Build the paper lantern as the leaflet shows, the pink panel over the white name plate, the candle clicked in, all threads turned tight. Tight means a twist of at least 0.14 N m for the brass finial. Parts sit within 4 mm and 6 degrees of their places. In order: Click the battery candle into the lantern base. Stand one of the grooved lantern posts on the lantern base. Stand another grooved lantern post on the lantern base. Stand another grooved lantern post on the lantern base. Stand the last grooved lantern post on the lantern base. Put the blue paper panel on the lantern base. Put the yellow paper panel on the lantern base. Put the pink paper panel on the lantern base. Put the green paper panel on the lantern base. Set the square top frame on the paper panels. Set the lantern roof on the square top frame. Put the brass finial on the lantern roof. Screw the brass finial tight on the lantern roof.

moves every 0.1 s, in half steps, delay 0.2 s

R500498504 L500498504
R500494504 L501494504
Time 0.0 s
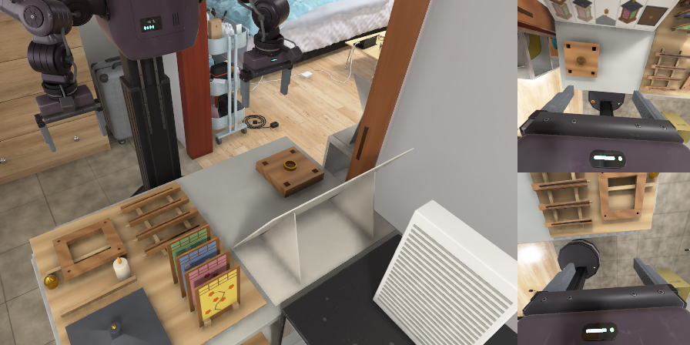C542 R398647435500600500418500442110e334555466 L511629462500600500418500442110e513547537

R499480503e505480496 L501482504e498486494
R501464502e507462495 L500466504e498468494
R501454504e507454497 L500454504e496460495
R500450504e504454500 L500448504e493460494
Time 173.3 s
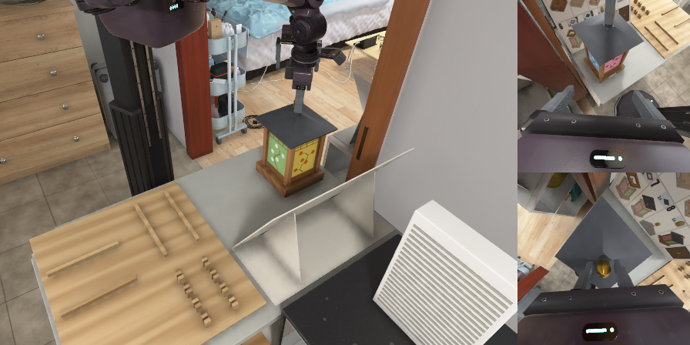C542 R534641473500600500489500401038e473548438 L537640525497576436400500505110e507570637

R497498499500388500500
R497498499500390500500e500472523
R496500500500390500500
R496498500500390500500
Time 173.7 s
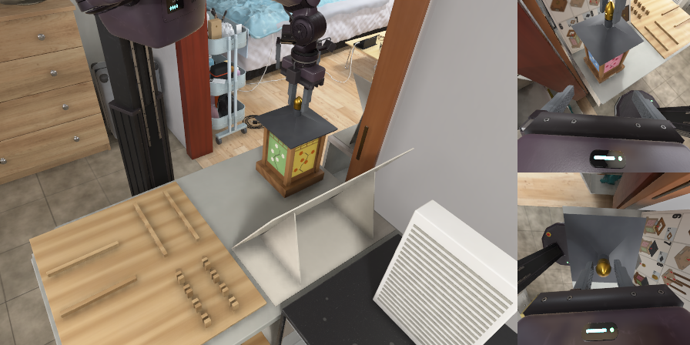C542 R534641473500600500575500434038e472542441 L537640525497576436400500505110e507570637

R496498500502390499500
R497498499502390499500
R497498499499388498500e502494510
R496498500499388498500e504506500
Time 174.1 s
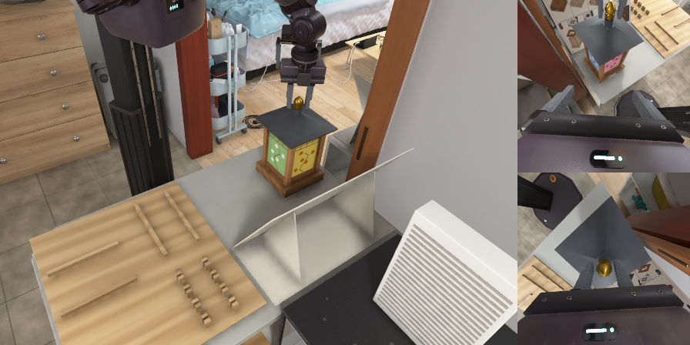C542 R534641474500600500599500513038e471536446 L537640525497576436400500505110e507570637

R497500497500390500500e503504503
R497500497500390500500e505502507
R496498500500388500500e504502505
R496498501500388500500e503504503
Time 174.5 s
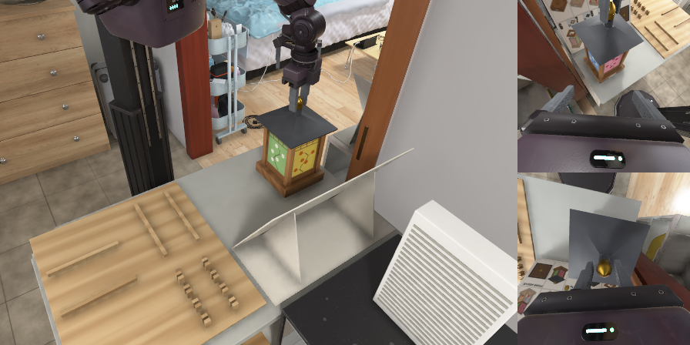C542 R534641473500600500555500583038e471535447 L537640525497576436400500505110e507570637

R496498500500390500500e503506503
R497498499500390500500e502500506
R497498499500390500500e504500505
R496500500500388500500e504506500
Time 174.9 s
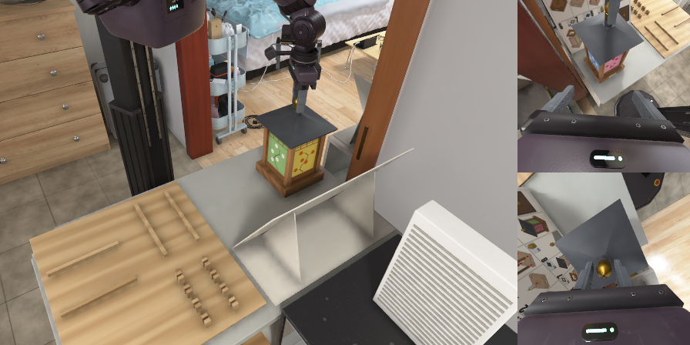C542 R534641474500600499473500596038e471535447 L537640525497576436400500505110e507571637

R496500500502388499500e504508499
R497498499500390500500e503504503
R497498499500390500462e505502507
R496498500500390500500e503500507
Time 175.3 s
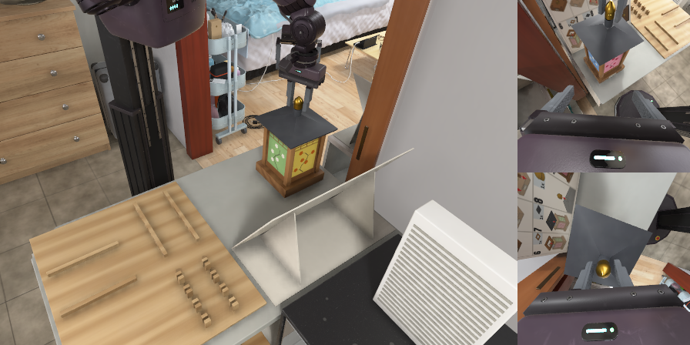C542 R534641474500600500410500543038e471535447 L537640525497576436400500505110e507570637

R496498500500396500500
R497498499500436500500
R497498499500478500500
hold
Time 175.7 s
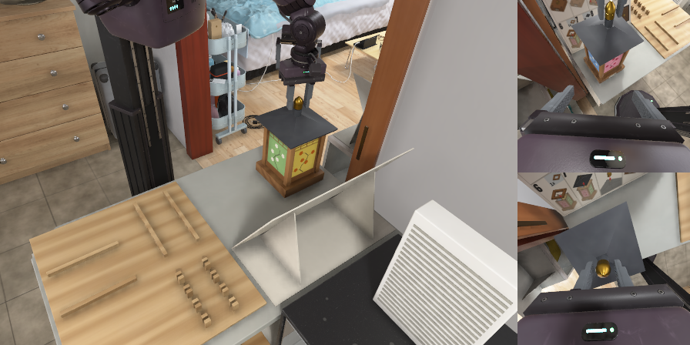C542 R534641474500600500407500462038e471533448 L537640525497576436400500505110e507571637

hold
hold
hold
R496500500500546500500
R497500499500592500500
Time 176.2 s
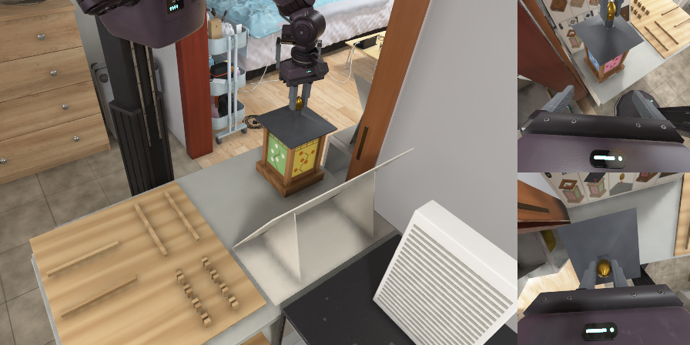C542 R534641473500600500411500454026e471533449 L537640525497576436400500505110e507570637

R497500499500606500500
R496500500500608500500
R496500500500608500500
R497500499500606500500
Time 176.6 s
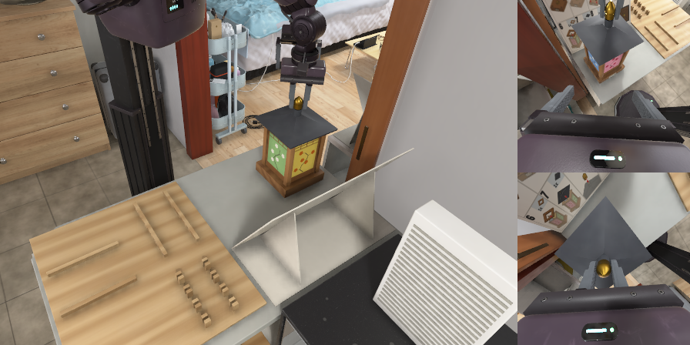C542 R534641474500600500402500517026e472537445 L537640525497576436400500505110e507570637

R497500499500608500500
R496500500500608500500
R496500500500606500500
R497500499500606500500
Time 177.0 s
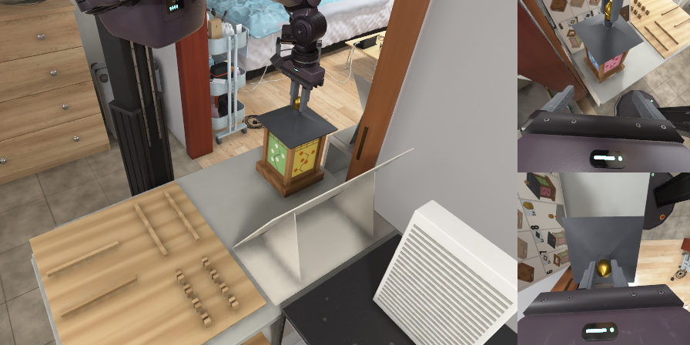C542 R534641474500600500446500584026e472544440 L537640525497576436400500505110e507571637

R497500499500608500500e504512500
R496500500500608500500e504502505
R496500500500606500500e504502505
R496500500500606500500e502498506
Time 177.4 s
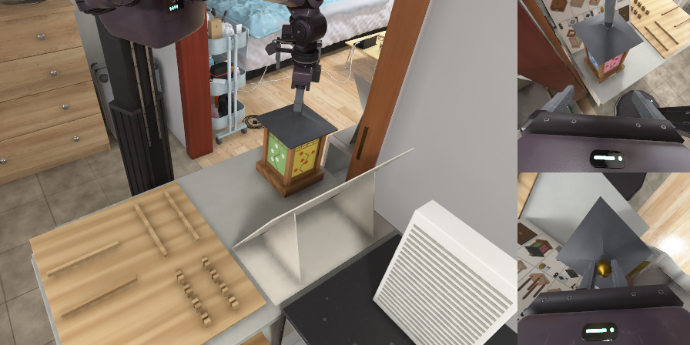C542 R534641473500600500516500599026e473549438 L537640525497576436400500505110e507570637

R497500499500608500500e504502505
R497500497500608500500e504502505
R495500498500608500500e504502505
R496500500500608500500e504502505
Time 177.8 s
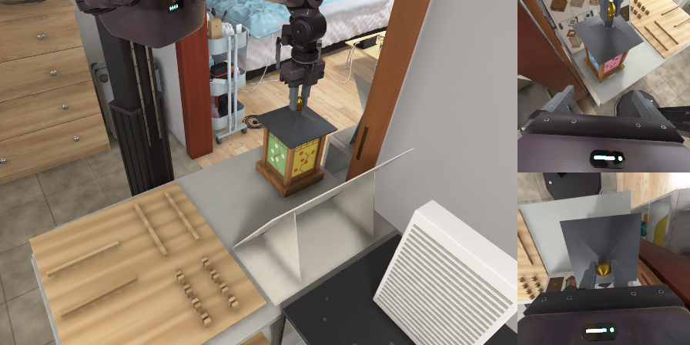C542 R534641474500600500589500547026e473549438 L537640525497576436400500505110e507570637

R497500499500608500500e505502507
R497500499500606500500e503504503
R496500500500606500500e505502507
R496500500500608500500
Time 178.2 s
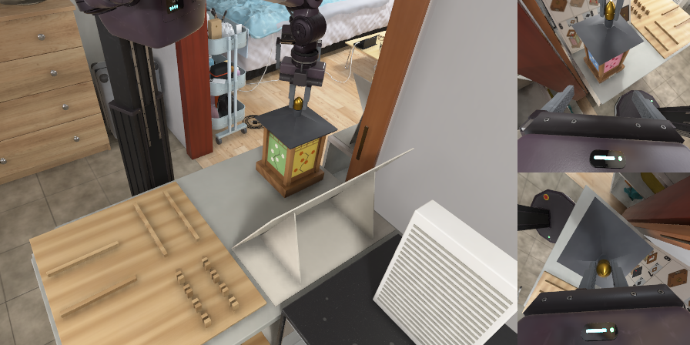C542 R534641474500600500594500466026e472548438 L537640525497576436400500505110e507570637

R496500500500608500500e506508504
R497500497500608500500e505500507
R497500499500608500500e505500507
R496500500500600500512
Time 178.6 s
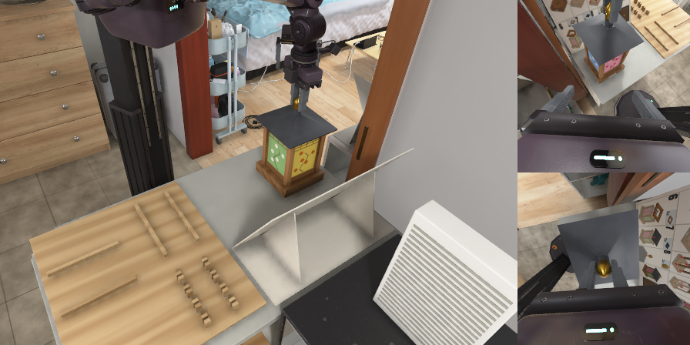C542 R534641474500600500548500412026e473549437 L537640525497576436400500505110e507570637

R496500500500562500500
hold
hold
R497498499500492500500
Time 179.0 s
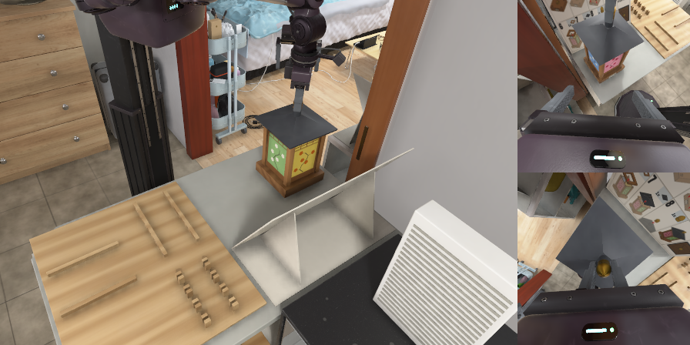C542 R534641473500600500482500402033e473551437 L537640525497576436400500505110e507570637

R496498500500452500500e502484512
R496498500500408500500
R496498500500390500500
R497498499500388500500e501474519
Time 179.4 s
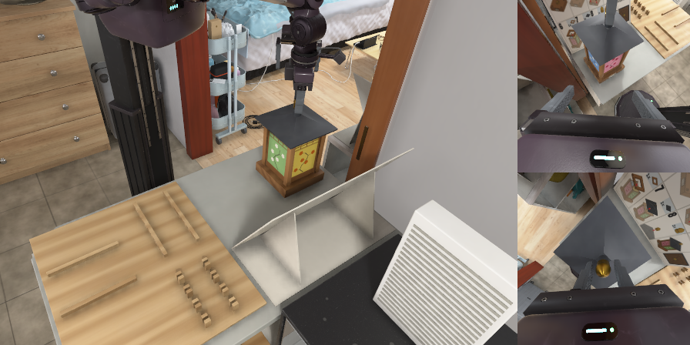C542 R534642473500600500507500400038e473549438 L537640525497576436400500505110e507570637

R497498499500388500500
R496498500500388500500e500470523
R496500500500388500500
R497498499502388499500e499472526
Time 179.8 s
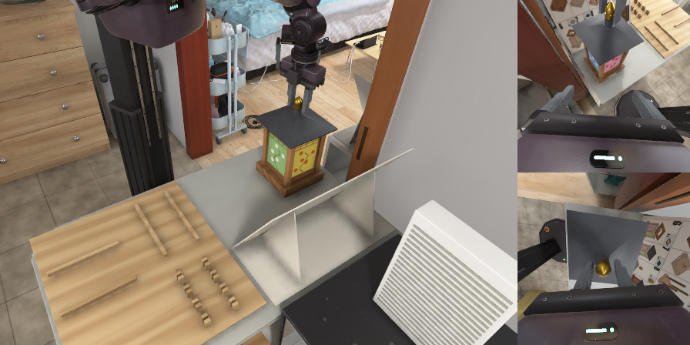C542 R534641473500600500581500441038e472543441 L537640525497576436400500505110e507570637

R497498499502388499500
R497498499500388500500e501484519
R497498499500388500500e503498507
R496500500500390500500e502500506
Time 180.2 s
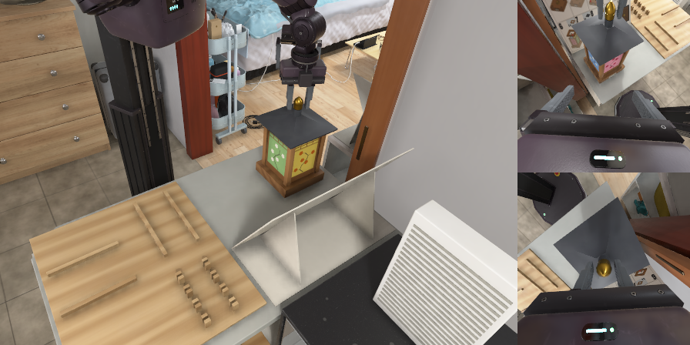C542 R534641473500600500597500523038e471536446 L537640525497576436400500505110e507571637

R496500500499388498500e501500504
R497498499499388498500e503504501
R497498499500388500500e504506500
R496498500500388500500e503504503
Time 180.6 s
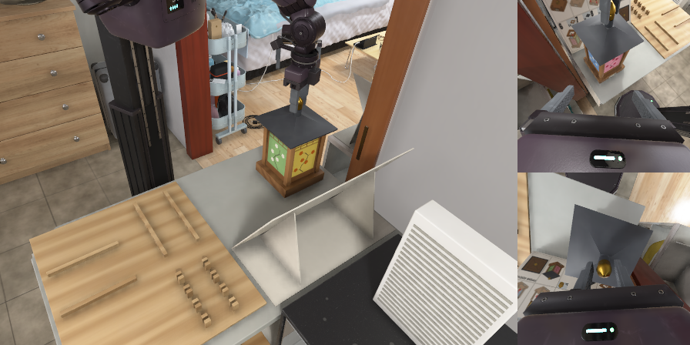C542 R534642474500600500546500589038e471535447 L537640525497576436400500505110e507570637

R496498500500388500500e503504503
R497498499500388500500e503504503
R497498499500388500500e504502505
R496500500500388500500e504502505
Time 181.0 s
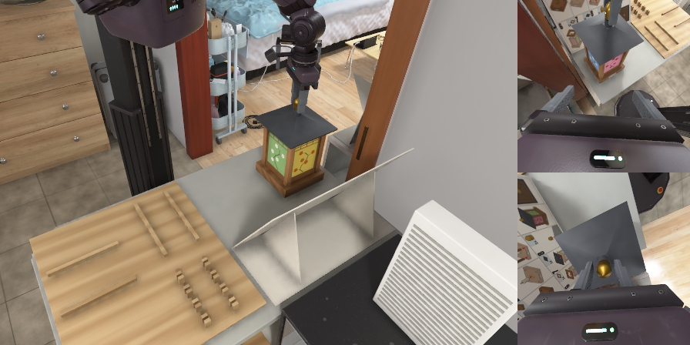C542 R534641474500600499473501596038e471535447 L537640525497576436400500505110e507570637

R496500500500388500500e503504503
R497498499500388500500e504502505
R497498499500388500500e504502505
R496498500500388500462e504502505
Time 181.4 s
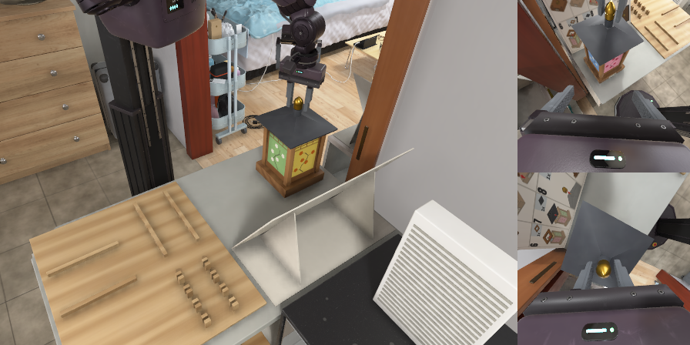C542 R534642474500600500409500542038e471535447 L537640525497576436400500505110e507570637

R496500500500388500500
R497498499500396500500
R496498500500436500500
R496498500500478500500
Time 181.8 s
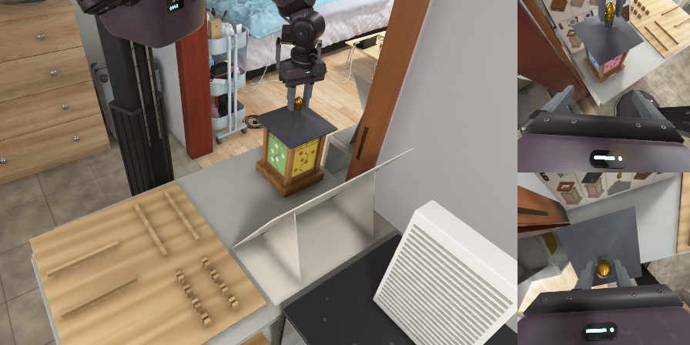C542 R534642473500600500414500449029e471533448 L537640525497576436400500505110e507570637

hold
hold
hold
hold
R497498499500548500500
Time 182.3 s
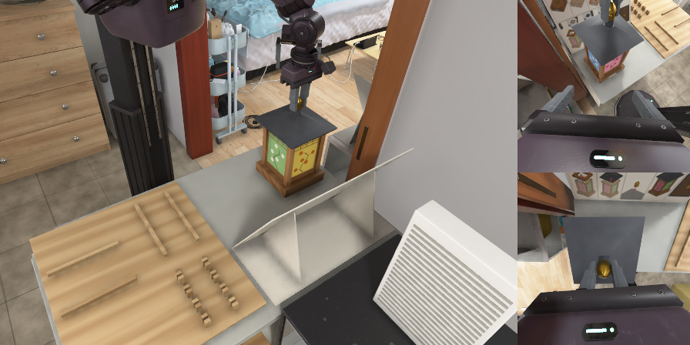C542 R534642473500600500425500434026e471531450 L537640525497576436400500505110e507570637

R497498499500596500500
R497498499500610500500
R496498500502610499500
R496498500502612499500
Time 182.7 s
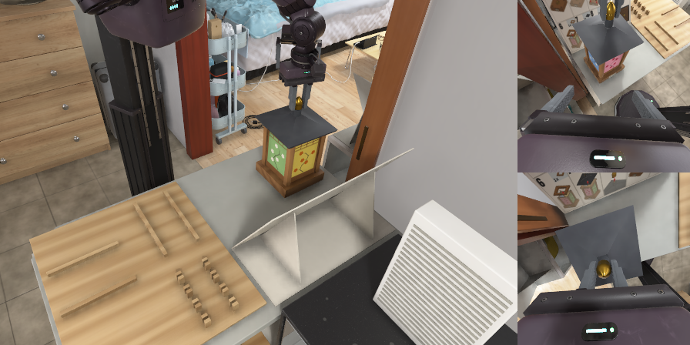C542 R534642473500600499403500475026e471534448 L537640525497576436400500505110e507570637

R496498500500612500500
R496498501500612500500
R496498501500612500500
R497498499500612500500
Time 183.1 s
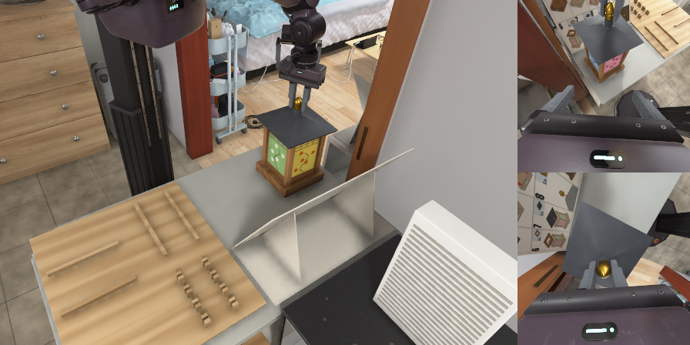C542 R534642473500600500418500557026e472541442 L537640525497576436400500505110e507570637

R497498499500612500500
R496498500500610500500e506520498
R496498500500610500500e503508501
R496498500500612500500e503504503
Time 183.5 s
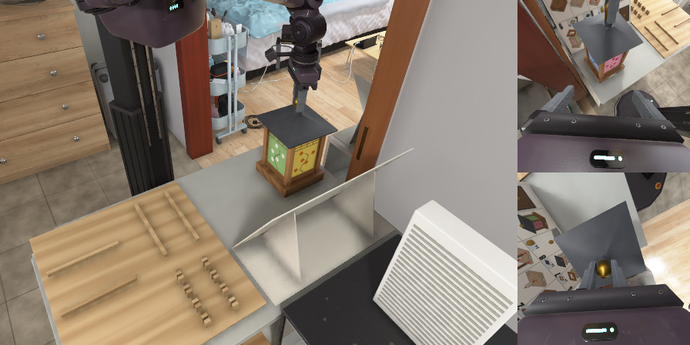C542 R534642474500600500489500599026e473548438 L537640525497576436400500505110e507570637

R496498500500612500500e504502505
R497498499500612500500e502498506
R497498499500612500500e503496507
R496498500500612500500e503504503
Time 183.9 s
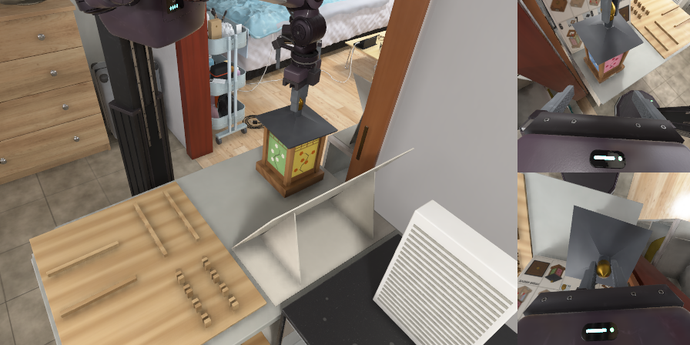C542 R534642474500600500568500573026e473549438 L537640525497576436400500505110e507570637

R496498500500612500500e503504503
R497498497500612500500e503504503
R497498499500612500500e504504505
R496498500500612500500e503496507
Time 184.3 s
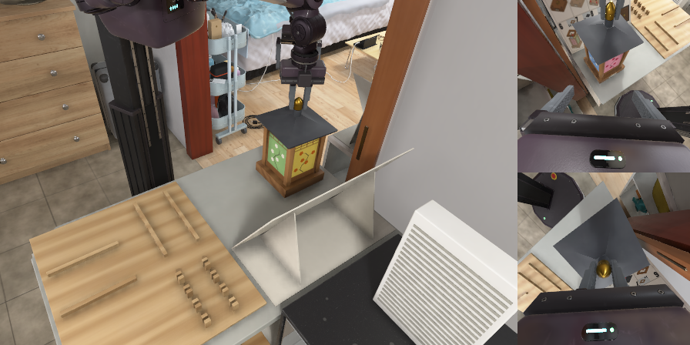C542 R534642474500600500600500496026e473549438 L537640525497576436400500505110e507570637

R496498500500610500500e504502505
R496498500500612500500e504504505
R495498498500612500500e504504505
R496498500500612500500e504504505
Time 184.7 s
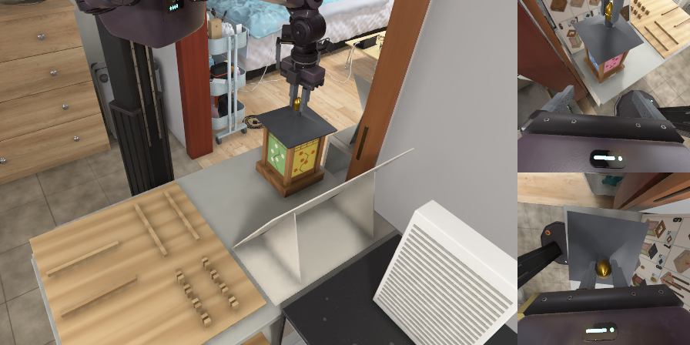C542 R534642474500600500562500422026e473549438 L537640525497576436400500505110e507570637

R496498500500606500512
R496498500500564500500
R497498499500522500500
hold
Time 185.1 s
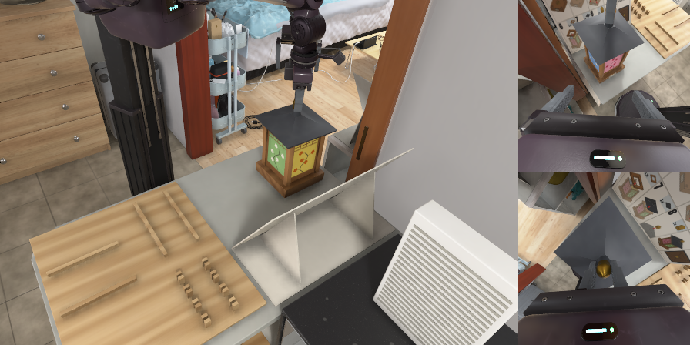C542 R534642474500600500488500401026e473550437 L537640525497576436400500505110e507571637

R496498500
hold
R496500500500492500500
R497500499500452500500e502484512
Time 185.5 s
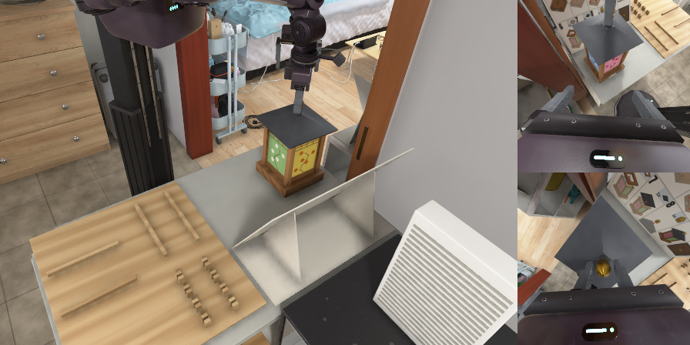C542 R534642474500600500484500401038e473551437 L537640525497576436400500505110e507571637

R497498499500408500500
R496498500500390500500
R496500500500388500500e501472519
R497498499500388500500
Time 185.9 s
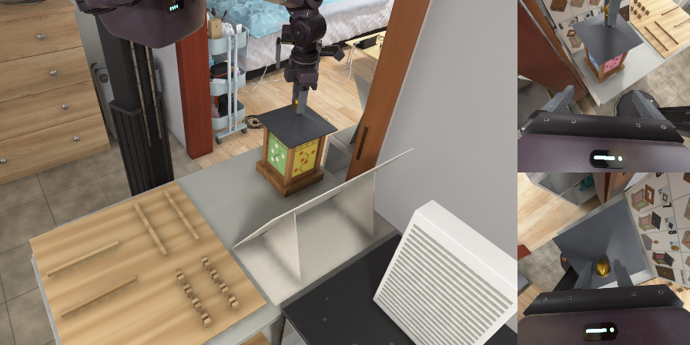C542 R534642473500600500531500405038e473548438 L537640525497576436400500505110e507570637

R497498499500388500500
R496498500500388500500e500472523
R496498500500388500500
R497498499500388500500
